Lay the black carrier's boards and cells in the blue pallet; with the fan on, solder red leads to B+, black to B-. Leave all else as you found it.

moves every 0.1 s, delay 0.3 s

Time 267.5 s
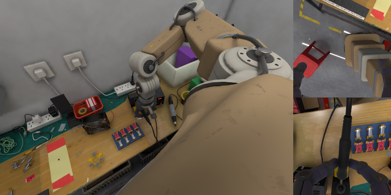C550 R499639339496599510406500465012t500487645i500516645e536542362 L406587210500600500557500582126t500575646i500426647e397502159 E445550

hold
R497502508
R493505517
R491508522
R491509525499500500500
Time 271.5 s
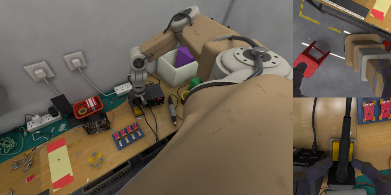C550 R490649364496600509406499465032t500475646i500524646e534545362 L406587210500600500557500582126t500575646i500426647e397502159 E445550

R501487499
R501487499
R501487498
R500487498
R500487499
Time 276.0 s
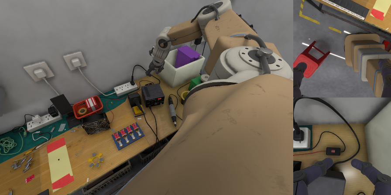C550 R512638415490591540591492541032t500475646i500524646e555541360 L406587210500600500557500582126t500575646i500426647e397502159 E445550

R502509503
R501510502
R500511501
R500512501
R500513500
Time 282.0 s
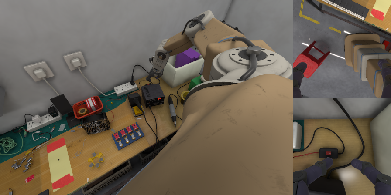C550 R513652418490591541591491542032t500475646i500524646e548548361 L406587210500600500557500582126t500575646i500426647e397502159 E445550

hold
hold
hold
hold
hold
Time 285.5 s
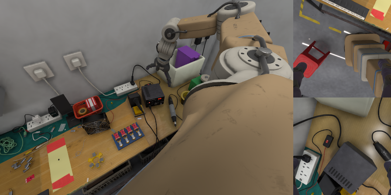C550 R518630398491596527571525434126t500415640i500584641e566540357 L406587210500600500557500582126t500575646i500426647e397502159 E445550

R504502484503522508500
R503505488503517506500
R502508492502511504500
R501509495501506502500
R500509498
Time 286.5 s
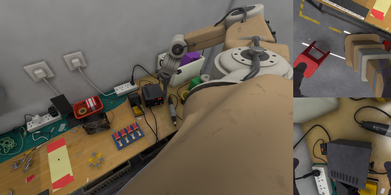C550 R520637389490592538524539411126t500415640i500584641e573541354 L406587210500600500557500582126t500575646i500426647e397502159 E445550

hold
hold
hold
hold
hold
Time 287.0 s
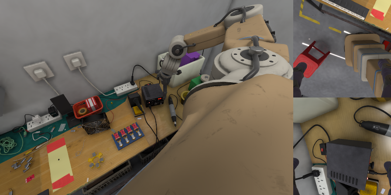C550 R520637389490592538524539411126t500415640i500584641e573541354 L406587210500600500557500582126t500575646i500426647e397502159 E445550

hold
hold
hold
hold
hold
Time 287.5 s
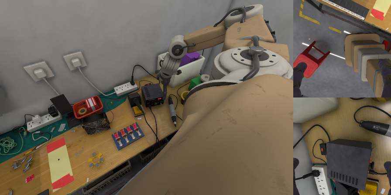C550 R520637389490592538524539411126t500415640i500584641e573541354 L406587210500600500557500582126t500575646i500426647e397502159 E445550

hold
hold
hold
hold
hold
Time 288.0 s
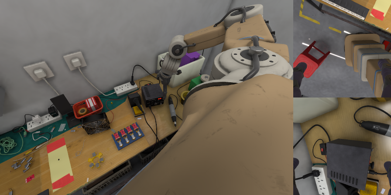C550 R520637389490592538524539411126t500415640i500584641e573541354 L406587210500600500557500582126t500575646i500426647e397502159 E445550

hold
hold
hold
hold
hold
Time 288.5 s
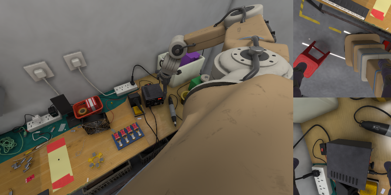C550 R520637389490592538524539411126t500415640i500584641e573541354 L406587210500600500557500582126t500575646i500426647e397502159 E445550

hold
hold
R500509500
R499521502
R499530504
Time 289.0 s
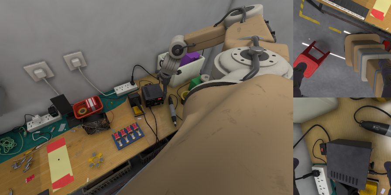C550 R520637389490592538524539411126t500415640i500584641e573541354 L406587210500600500557500582126t500575646i500426647e397502159 E445550

R499534504
R499533502501500501500e478512507
R500527500
R500520499
R501512498
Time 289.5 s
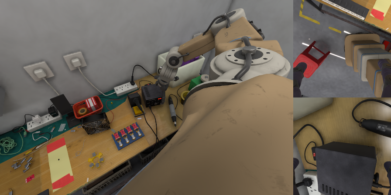C550 R520652391490592537524539411126t500415640i500584641e566545356 L406587210500600500557500582126t500575646i500426647e397502159 E445550

R500505498
hold
hold
hold
R501498499t500510506i500489505
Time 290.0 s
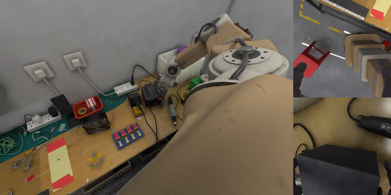C550 R519660391490592538523540411126t500415640i500584641e560550358 L406587210500600500557500582126t500575646i500426647e397502159 E445550

Rt500513506i500487505
Rt500512505i500487505
Rt500502501i500498501
Rt500515505i500475507
Rt500531508i500451507
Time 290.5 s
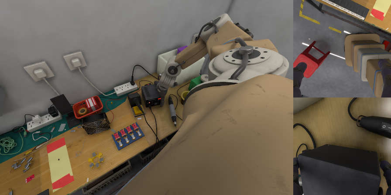C550 R520660391489592538523540411126t500421643i500577644e560550358 L406587210500600500557500582126t500575646i500426647e397502159 E445550

Rt500540508i500440504
hold
Rt500546508i500435502
R501501498501500500500t500545508
R501502498502500500500t500544508i500436503
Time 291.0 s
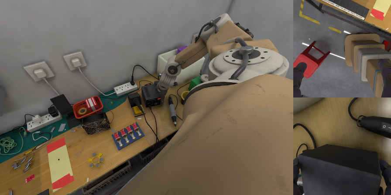C550 R520660391489592538523540411126t500423644i500574646e560549358 L406587210500600500557500582126t500575646i500426647e397502159 E445550

R501503498503500500500i500434502
hold
R501503498502500501500
hold
hold
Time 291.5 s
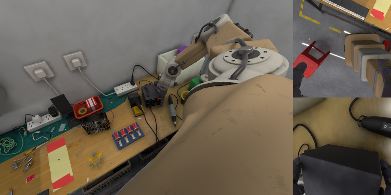C550 R519660392490591540523541412126t500423644i500575646e560550358 L406587211500600500557500582126t500575646i500426647e397502160 E445550

Rt500538508i500443505
Rt500515505i500476506
Rt500499500i500501500
Rt500497499i500503499
Rt500497499i500505498
Rt500497498i500507496
Ri500505497
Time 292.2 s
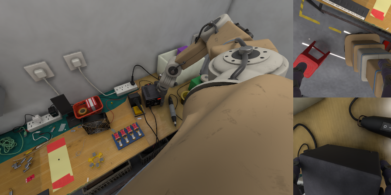C550 R519660392489591540523541412126t500421644i500576645e560550358 L406587211500600500557500582126t500575646i500426647e397502160 E445550

Rt500500499i500506497
Rt500501500i500504497
Rt500502501
Ri500503498
hold
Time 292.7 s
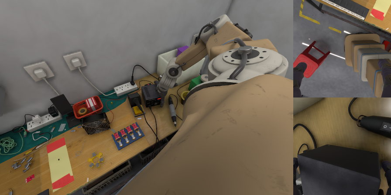C550 R520661392489590541523543412126t500416641i500580643e560550358 L406587210500600500557500582126t500575646i500426647e397502159 E445550

R500498499
R500490499
R500478499t500501501i500500501
R500467499i500498501
R500461499i500497502
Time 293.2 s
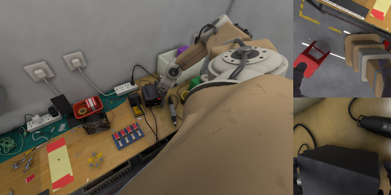C550 R520660391489590541523543413126t500418642i500583641e560550358 L406587210500600500557500582126t500575646i500426647e397502159 E445550

R500457498499502499500
R500459497497505499500
R501462489492510499500
R502465478487517498500
R505474467485521497500
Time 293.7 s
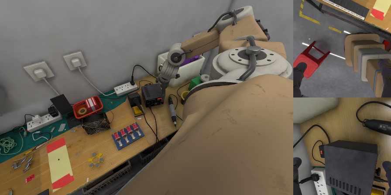C550 R519642391490591541521542412126t500419642i500581643e569543355 L406587210500600500557500582126t500575646i500426647e397502159 E445550

R507485459484522498500
R508492455484522500500
R508494455484522502500
R507495460486519502500
R505496471489514502500
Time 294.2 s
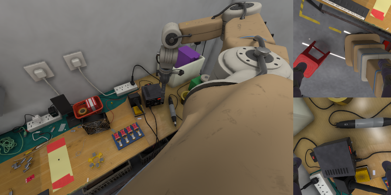C550 R522629375501598519491519402126t500419642i500581643e570540356 L406587210500600500557500582126t500575646i500426647e397502159 E445550

R503497482493508501500
hold
R500499498499501500500
hold
hold
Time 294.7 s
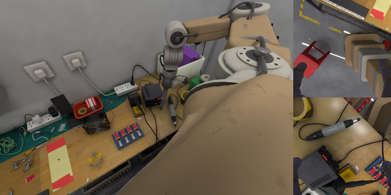C550 R525627360500600501466501406126t500419642i500581643e573539354 L406587211500600500557500582126t500575646i500426647e397502159 E445550

hold
hold
R500499498
hold
hold
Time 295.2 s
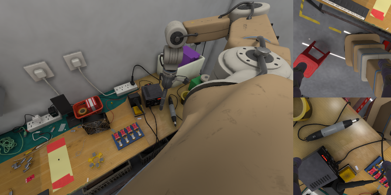C550 R525627360500600500465500406126t500419642i500581643e573539354 L406587210500600500557500582126t500575646i500426647e397502159 E445550

hold
hold
hold
hold
hold
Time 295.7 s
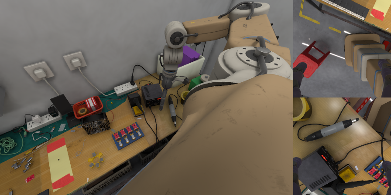C550 R525628360500600500465500406126t500419642i500581643e573539354 L406587211500600500557500582126t500575646i500426647e397502159 E445550

done
